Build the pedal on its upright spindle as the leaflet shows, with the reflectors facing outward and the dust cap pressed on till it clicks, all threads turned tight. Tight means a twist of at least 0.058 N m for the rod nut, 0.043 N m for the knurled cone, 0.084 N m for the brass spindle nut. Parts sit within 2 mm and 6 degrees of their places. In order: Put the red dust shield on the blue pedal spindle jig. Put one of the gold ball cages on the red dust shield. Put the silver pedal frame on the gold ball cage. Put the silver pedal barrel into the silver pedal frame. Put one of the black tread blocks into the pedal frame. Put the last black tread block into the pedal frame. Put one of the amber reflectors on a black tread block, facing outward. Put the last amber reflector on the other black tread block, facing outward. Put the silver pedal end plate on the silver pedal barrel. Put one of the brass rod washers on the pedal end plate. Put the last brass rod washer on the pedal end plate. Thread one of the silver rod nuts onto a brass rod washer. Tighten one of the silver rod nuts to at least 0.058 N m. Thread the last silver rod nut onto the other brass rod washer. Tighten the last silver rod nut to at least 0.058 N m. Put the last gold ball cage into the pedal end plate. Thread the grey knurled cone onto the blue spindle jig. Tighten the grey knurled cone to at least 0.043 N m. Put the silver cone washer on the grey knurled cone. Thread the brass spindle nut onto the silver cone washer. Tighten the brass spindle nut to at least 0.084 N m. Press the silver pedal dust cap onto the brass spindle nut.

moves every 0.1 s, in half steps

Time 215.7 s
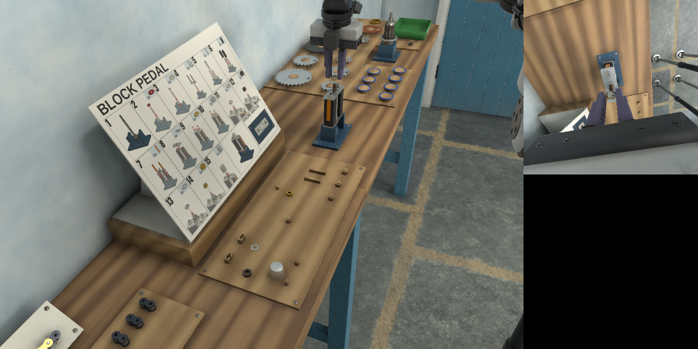C537 R536619497500600500590500457019e619562461

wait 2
R500506500
R501512502
R501516502
R500516500
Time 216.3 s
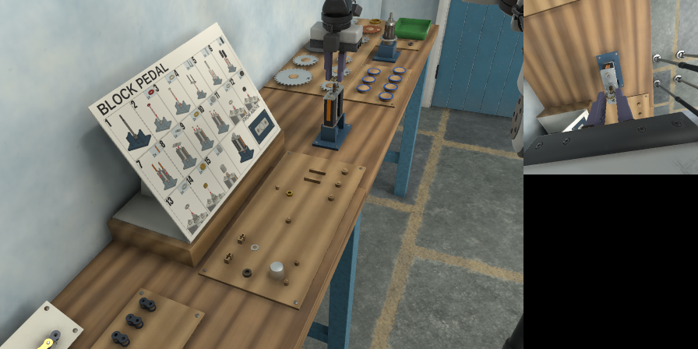C537 R536621497500600500590500457019e619563461

R500514500
R500514500
R500520500
R500524500
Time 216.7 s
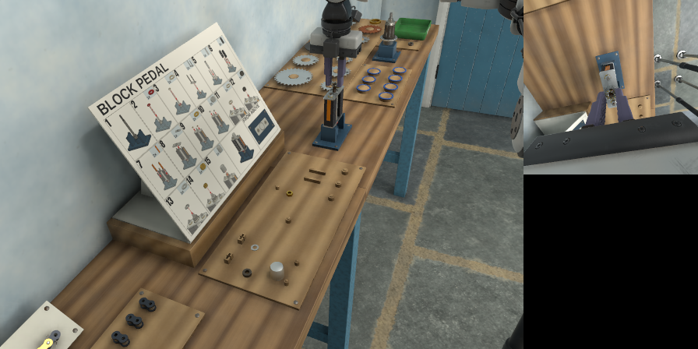C537 R536624497500600500590500457019e619565461

R500520500
R498512501e500500500
R499506498
hold
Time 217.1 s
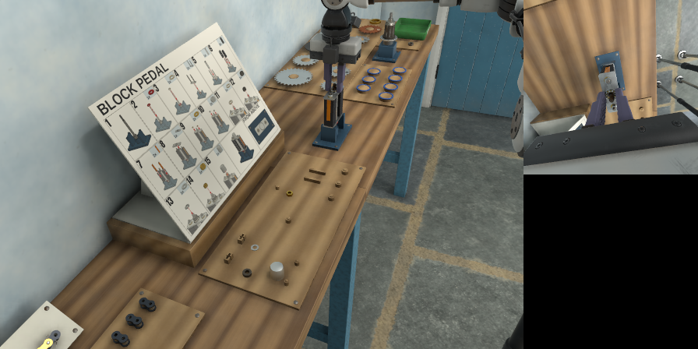C537 R536627497500600500590500457019e619566462

R499502498
R499500498
hold
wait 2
R500500500500500500508
